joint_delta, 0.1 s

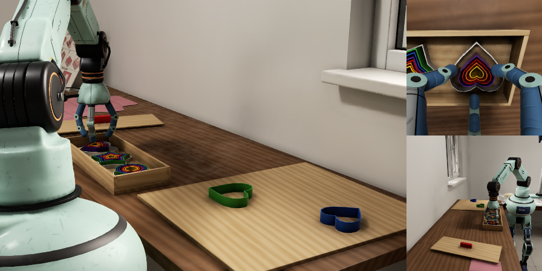R joints 33 49 70 5 56 -3, 512 -341 908, 0 1 -100, 84 -54 -1, 60, tips 0 -38 147, 33 19 147, -33 19 147. Torso joints 291. Base. Camera -955 249 1325, 81 -53 -26, -54 -84 0

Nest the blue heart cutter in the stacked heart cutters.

R527453561504488500512t500493500i506503500m494503500 B500500500
